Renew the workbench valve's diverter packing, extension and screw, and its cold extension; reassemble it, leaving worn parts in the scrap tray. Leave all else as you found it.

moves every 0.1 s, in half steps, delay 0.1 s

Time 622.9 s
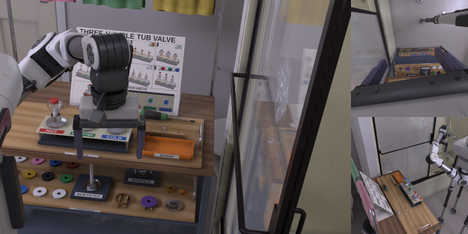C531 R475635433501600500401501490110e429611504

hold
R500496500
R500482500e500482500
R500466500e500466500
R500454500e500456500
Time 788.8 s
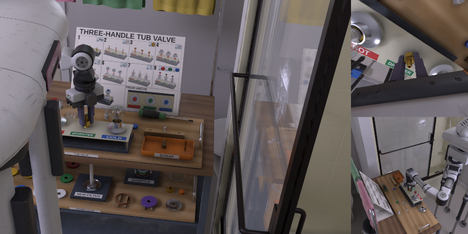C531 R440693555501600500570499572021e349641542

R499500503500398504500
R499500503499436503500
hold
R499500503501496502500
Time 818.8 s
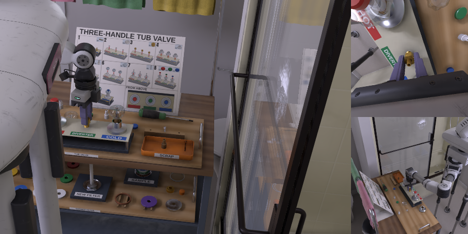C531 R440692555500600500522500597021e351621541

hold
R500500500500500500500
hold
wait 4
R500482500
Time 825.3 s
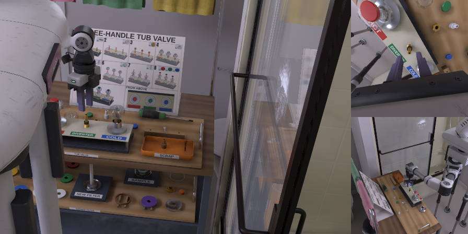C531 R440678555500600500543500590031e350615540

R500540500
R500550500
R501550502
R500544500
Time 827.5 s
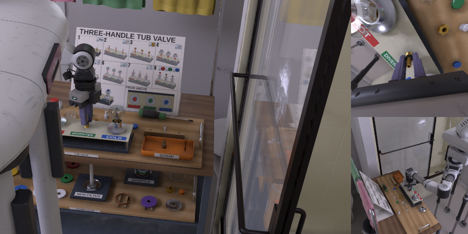C531 R440692555500600500543500590017e350622541

R500500500500500500497
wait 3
R500482500
R500462500
R500452500
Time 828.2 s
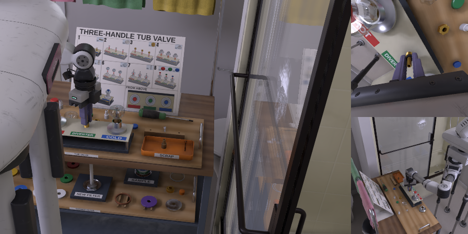C531 R440691555500600500543500590014e350621541

R500452500
R500452500
R503448501
R511436499500502500500e511476499
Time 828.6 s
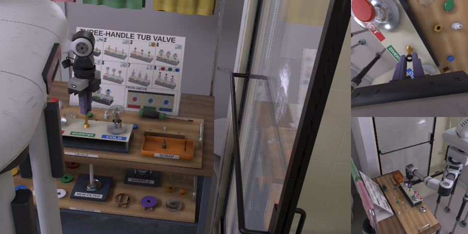C531 R440681555500600500543500590014e350615540

R523430497
R556448492500506500500
R586476489500510500500
R601504488500512500500
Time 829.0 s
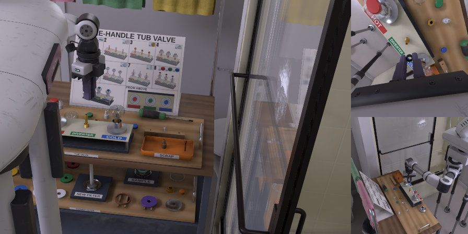C531 R448667554500600500546500589014e360609544

R604520489500510500500
R606526488500510500500e603514536
R605526486502512499500e602520530
R605526486502512499500
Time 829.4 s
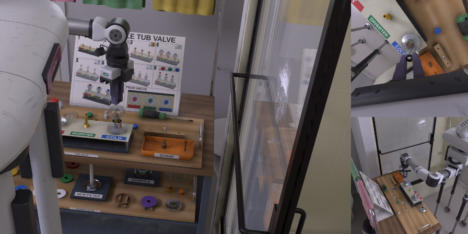C531 R468670551500600500552501585014e377610550

R604526489502510499500
R604528489499510498500
R601532488499510498500
R595546489502510499500
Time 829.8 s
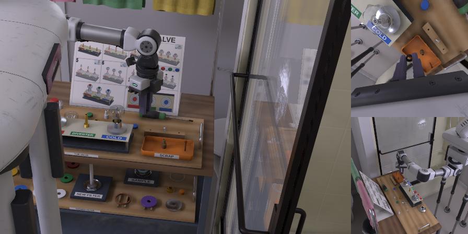C531 R493677548500600499560501580014e405615553

R582560491502510499500
R559578493
R537586498499504498500
R518576500
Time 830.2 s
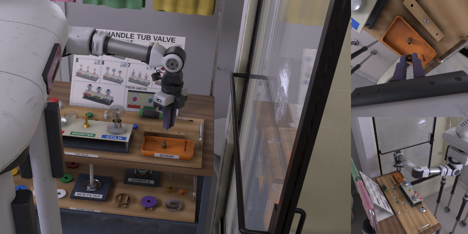C531 R509691546499600500565501576014e420624552

R505554502
R500528500
hold
hold
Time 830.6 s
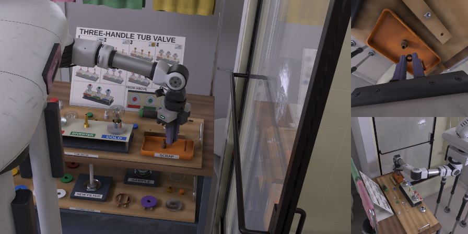C531 R510701546500600500565500576014e421627552

hold
hold
R500518500
R500538500
R500538500
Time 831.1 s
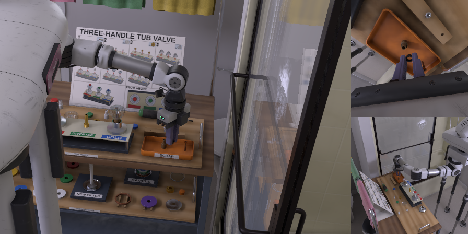C531 R510703546500600500565500576014e421628552

R500526500
R498514501
hold
R500500500
